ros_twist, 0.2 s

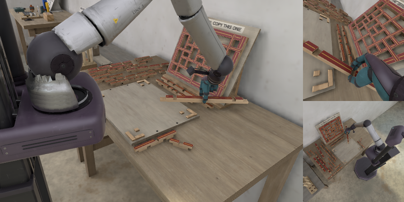R 619 203 890, 2 5 -100, 40 92 5, 19, tips 15 30 124, 24 63 126, 6 64 124, -9 41 57, -21 40 52. Base. Camera 87 -533 1377, 31 81 -50, 94 -35 3

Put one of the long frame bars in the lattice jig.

twist: {linear: {x: -0.118, y: 0.165, z: -0.002}, angular: {x: 0.00, y: 0.00, z: -0.97}}
gripper: {position: 0.004}
thumb: {thumb_x: 0.000, thumb_y: 0.000, thumb_z: 0.000}
index: {index_x: 0.000, index_y: 0.000, index_z: 0.000}
middle: {middle_x: 0.000, middle_y: 0.000, middle_z: 0.000}
ring: {ring_x: 0.000, ring_y: 0.000, ring_z: 0.000}
little: {little_x: -0.002, little_y: 0.005, little_z: -0.004}
cmd_vel: {linear: {x: 0.000, y: 0.000}, angular: {z: 0.00}}
